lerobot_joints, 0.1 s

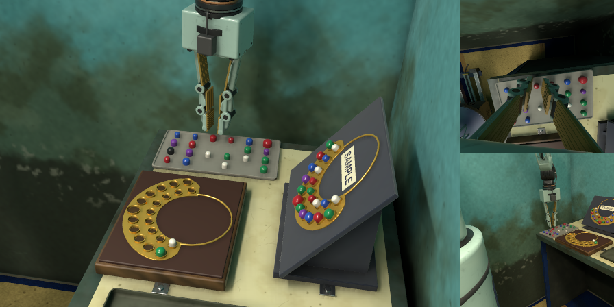R joints -36 64 81 -1 36 -39, 766 532 49, 0 -1 -100, 97 -26 0, 22. Torso joints 228. Camera 934 -467 639, -11 83 -55, 99 15 3
{"j1.pos": -36.0, "j2.pos": 64.3, "j3.pos": 80.7, "j4.pos": -0.6, "j5.pos": 35.5, "j6.pos": -38.6, "grip.pos": 13, "t1.pos": 228.3}

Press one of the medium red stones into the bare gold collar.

{"j1.pos": -35.7, "j2.pos": 64.1, "j3.pos": 81.5, "j4.pos": 0.1, "j5.pos": 34.3, "j6.pos": -39.4, "grip.pos": 13, "t1.pos": 228.5}
